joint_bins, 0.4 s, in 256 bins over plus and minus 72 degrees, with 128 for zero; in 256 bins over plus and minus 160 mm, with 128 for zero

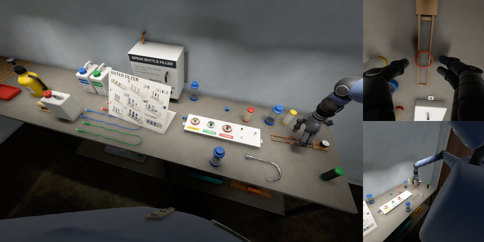R joints 93 53 -121 89 -61 2 -56, 768 -486 58, 0 0 -100, -100 -4 0, 71, tips 0 -47 176, 15 46 178, -15 46 178. Torso joints 800. Base. Camera 129 12 828, 58 17 -80, 28 -96 -1

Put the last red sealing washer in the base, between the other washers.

123 126 128 124 133 127 127 119 128 128 128 128 128 128 128 128 128 129 128 128 128
